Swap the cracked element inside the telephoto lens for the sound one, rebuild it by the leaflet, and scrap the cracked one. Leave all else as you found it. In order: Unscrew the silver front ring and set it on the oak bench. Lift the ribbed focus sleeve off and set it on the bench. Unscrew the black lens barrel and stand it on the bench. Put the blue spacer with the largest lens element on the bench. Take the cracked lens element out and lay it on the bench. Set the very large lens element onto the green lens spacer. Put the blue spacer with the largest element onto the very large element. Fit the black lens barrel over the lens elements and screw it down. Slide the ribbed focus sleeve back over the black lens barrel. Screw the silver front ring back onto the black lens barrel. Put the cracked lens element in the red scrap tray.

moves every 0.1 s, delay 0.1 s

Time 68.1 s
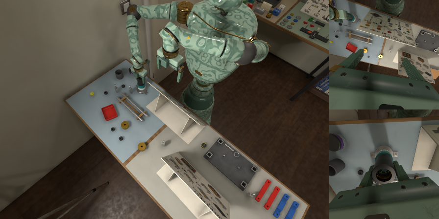C561 R455763451499600501589501455052e451670513 L504665386500600500576500435110e575623379

R500499502498445499500
R500499502499445499500
R500499502499445499500e500499502
R499499502499445498500
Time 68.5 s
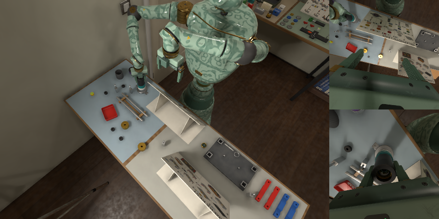C561 R455763451499600500594501535052e451672515 L504665386500600500576500435110e575623379

R499499502499445498500
R499499502500445499500
R498499502500445499500
R498499502500445499500
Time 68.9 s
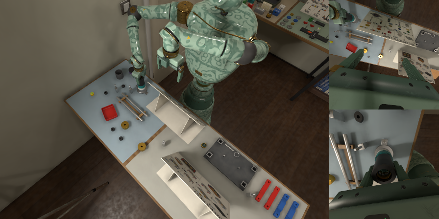C561 R456763451499600500538501593052e451673515 L504665386500600500576500435110e575623379

R498499501500445499500e500499501
R498499501499445499500
R498499501499446500500
R498499500499446500500
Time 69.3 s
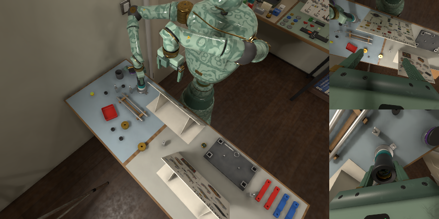C561 R456763452500600500458500591052e452673516 L504665386500600500576500435110e575623379

R498499500499445499500
R498499500499445499500e500499501
R498499500499445499500
R499499499499447499500
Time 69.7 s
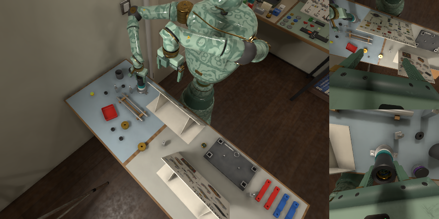C561 R456763452499600501405499531052e452674516 L504665386500600500576500435110e575623379

R499499499499455499500
R499499499499466499500
R499499499499482499500
R500499499499494498500
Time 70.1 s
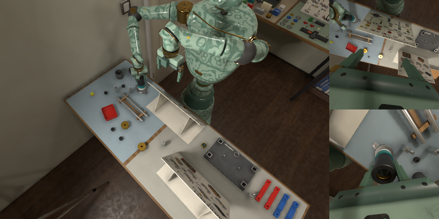C561 R455763452499600501404499472052e452675516 L504665386500600500576500435110e575623379

hold
hold
R500499499499501499510
R500499499499501499509
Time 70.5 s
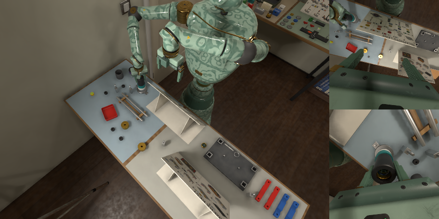C561 R455763452499600500405499470054e452675517 L504665386500600500576500435110e575623379

R500500500
R500500501500500499500
R501500501500503499500
R501499500500520500500
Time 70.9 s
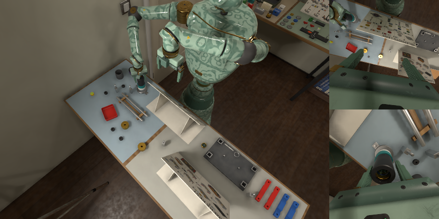C561 R455763452500600500404500471061e452675517 L504665386500600500576500435110e575623379

R501499500501538500500e499496497
R500499500501549500500
R500499500500554500500
R501500501500555500500
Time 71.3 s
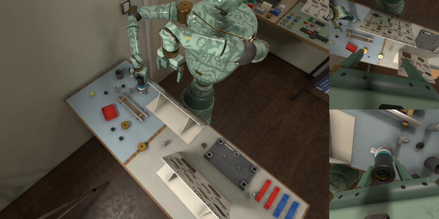C561 R455763451500600500404500528061e452674516 L504665386500600500576500435110e575623379

R501500500501555500500
R500500500501556500500e499495496
R500499500501556500500
R500499500501556500500
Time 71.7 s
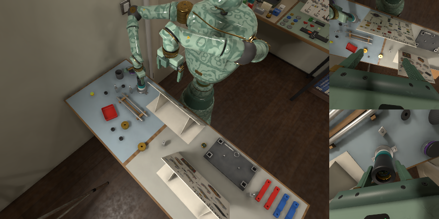C561 R455763452500600500456500590061e452673516 L504665386500600500576500435110e575623379

R501500500501556500500
R501500500501555500500
R501499500501555500500
R500499500501556500500
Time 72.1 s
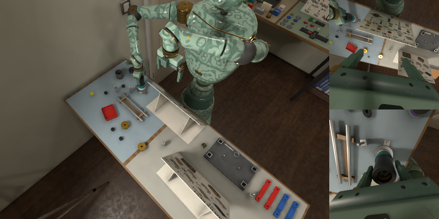C561 R455763451500600500537500593061e451673515 L504665386500600500576500435110e575623379

R500500501501556500500e500497498
R500500501501555500500
R500499500501555501500
R501499500501556501500
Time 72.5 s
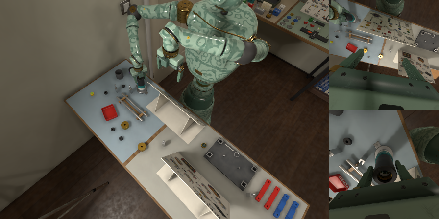C561 R455763452500600500593500536061e451672515 L504665386500600500576500435110e575623379

R501499500500556500500e499496498
R501500500500556500500
R500500500501556500500
R500499500501555500500
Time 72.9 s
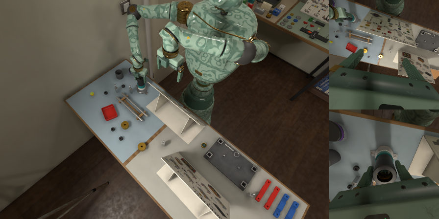C561 R455763451500600500589500454061e451671514 L504665386500600500576500435110e575623379

R500499500500555500500
R501499500500556500500
R501500501501556500500e500497498
R500500500501555500500
